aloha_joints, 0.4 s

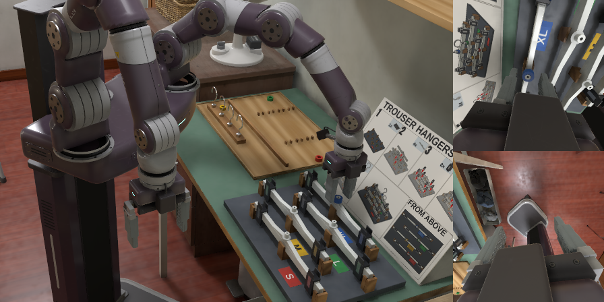R joints 20 5 23 127 0 25 11, 311 -278 211, 0 0 -100, -52 -85 0, 94. L joints -1 47 28 62 0 43 -39, 551 183 102, 0 0 -100, -63 -78 0, 42. Torso joints 762. Base. Camera 780 -980 931, -36 76 -53, 89 46 6
[-0.011, 0.819, 0.494, 1.079, 0.000, 0.745, -0.672, 0.45, 0.347, 0.094, 0.401, 2.217, 0.004, 0.432, 0.199, 1.00, 0.762, 0.000, 0.000, 0.000]

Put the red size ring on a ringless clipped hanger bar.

[0.096, 0.589, 0.587, 1.296, 0.001, 0.665, -0.780, 0.45, 0.346, 0.094, 0.401, 2.217, 0.004, 0.432, 0.199, 1.00, 0.762, 0.000, 0.000, 0.000]
